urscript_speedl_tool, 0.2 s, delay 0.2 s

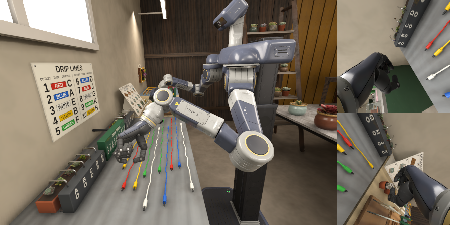R -120 297 1290, 1 81 59, -100 0 2, 9, tips 18 30 106, 18 64 108, 6 44 75, -10 40 66, -21 39 60. L -135 298 421, -1 81 -59, 100 0 -2, 8, tips 17 -30 106, 18 -64 108, 6 -43 74, -10 -40 66, -21 -39 59. Base. Camera 458, -1 30 95, 100 4 0

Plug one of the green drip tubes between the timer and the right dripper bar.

speedl(in_tool([0.143, -0.001, 0.059, -0.02, -0.12, -0.04]), a=5) # right
rq_move(231) # right
set_thumb([0.000, 0.000, 0.000]) # right
set_index([0.000, 0.000, 0.000]) # right
set_middle([0.000, 0.000, 0.000]) # right
set_ring([0.000, 0.000, 0.000]) # right
set_little([0.000, 0.000, 0.000]) # right
speedl(in_tool([0.203, 0.013, 0.001, -0.03, -0.13, -0.04]), a=5) # left
rq_move(233) # left
set_thumb([0.000, 0.000, 0.000]) # left
set_index([0.000, 0.000, 0.000]) # left
set_middle([0.000, 0.000, 0.000]) # left
set_ring([0.000, 0.000, 0.000]) # left
set_little([0.000, 0.000, 0.000]) # left
set_base([0.000, 0.000, 0.00])
